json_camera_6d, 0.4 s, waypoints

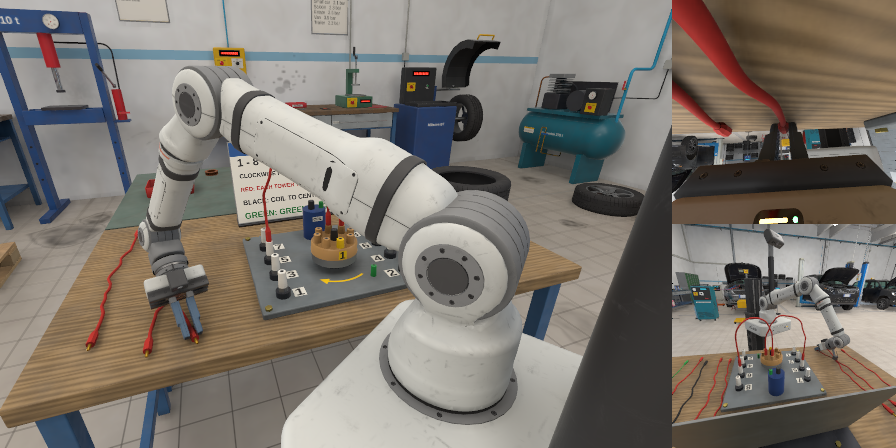R -279 206 670, 45 82 -34, 82 -23 53, 13. Base. Camera 475, 0 -91 -40
{"arm": {"position": [-0.279, 0.206, 0.670], "rotation": [-0.355, 0.519, 0.778, 0.817, -0.232, 0.527], "gripper": 0.013}, "base": [0.000, 0.000, 0.000]}

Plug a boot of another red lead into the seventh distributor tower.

{"arm": {"position": [-0.264, 0.073, 0.628], "rotation": [-0.499, 0.091, 0.862, 0.816, -0.286, 0.503], "gripper": 0.000}, "base": [0.000, 0.000, -0.001]}
